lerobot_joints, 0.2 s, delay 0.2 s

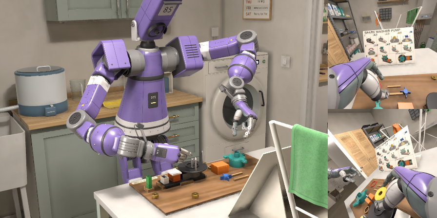R joints 36 41 -33 82 117 -54 -4, 457 -105 133, -31 87 -39, 94 35 2, 24, tips 15 19 124, 15 73 126, 6 43 67, -10 41 60. L joints -57 130 40 118 30 -35 130, 481 149 167, 12 -46 -88, -97 -25 0, 19, tips 15 -23 124, 15 -70 125, 6 -44 74, -10 -40 66. Torso joints 534. Base. Camera 1665 -889 665, -84 49 -24, 51 86 -3
{"right_j1.pos": 35.8, "right_j2.pos": 41.0, "right_j3.pos": -32.8, "right_j4.pos": 82.2, "right_j5.pos": 117.0, "right_j6.pos": -53.9, "right_j7.pos": -4.0, "right_grip.pos": 25, "right_thumb_x.pos": 15.2, "right_thumb_y.pos": 19.0, "right_thumb_z.pos": 124.4, "right_index_x.pos": 15.2, "right_index_y.pos": 72.8, "right_index_z.pos": 125.9, "right_middle_x.pos": 6.4, "right_middle_y.pos": 43.4, "right_middle_z.pos": 67.4, "right_ring_x.pos": -10.1, "right_ring_y.pos": 40.6, "right_ring_z.pos": 59.7, "left_j1.pos": -57.3, "left_j2.pos": 130.1, "left_j3.pos": 39.7, "left_j4.pos": 118.2, "left_j5.pos": 30.1, "left_j6.pos": -35.0, "left_j7.pos": 130.2, "left_grip.pos": 20, "left_thumb_x.pos": 14.6, "left_thumb_y.pos": -22.7, "left_thumb_z.pos": 124.3, "left_index_x.pos": 15.0, "left_index_y.pos": -70.4, "left_index_z.pos": 125.3, "left_middle_x.pos": 6.1, "left_middle_y.pos": -43.7, "left_middle_z.pos": 74.0, "left_ring_x.pos": -9.8, "left_ring_y.pos": -40.3, "left_ring_z.pos": 65.7, "t1.pos": 534.3, "forward.pos": 0.0, "left.pos": 0.0, "turn_left.pos": 0.0}

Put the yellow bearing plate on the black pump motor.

{"right_j1.pos": 42.8, "right_j2.pos": 40.5, "right_j3.pos": -32.5, "right_j4.pos": 78.1, "right_j5.pos": 114.3, "right_j6.pos": -61.6, "right_j7.pos": -20.8, "right_grip.pos": 10, "right_thumb_x.pos": 16.0, "right_thumb_y.pos": 27.4, "right_thumb_z.pos": 123.2, "right_index_x.pos": 16.0, "right_index_y.pos": 64.8, "right_index_z.pos": 124.7, "right_middle_x.pos": 6.4, "right_middle_y.pos": 44.4, "right_middle_z.pos": 64.7, "right_ring_x.pos": -10.1, "right_ring_y.pos": 41.6, "right_ring_z.pos": 57.7, "left_j1.pos": -57.7, "left_j2.pos": 130.3, "left_j3.pos": 39.7, "left_j4.pos": 118.0, "left_j5.pos": 30.0, "left_j6.pos": -34.9, "left_j7.pos": 130.3, "left_grip.pos": 20, "left_thumb_x.pos": 14.9, "left_thumb_y.pos": -22.7, "left_thumb_z.pos": 124.9, "left_index_x.pos": 15.2, "left_index_y.pos": -70.5, "left_index_z.pos": 125.8, "left_middle_x.pos": 6.0, "left_middle_y.pos": -43.7, "left_middle_z.pos": 74.1, "left_ring_x.pos": -9.8, "left_ring_y.pos": -40.3, "left_ring_z.pos": 65.8, "t1.pos": 535.2, "forward.pos": 0.0, "left.pos": 0.0, "turn_left.pos": 0.0}
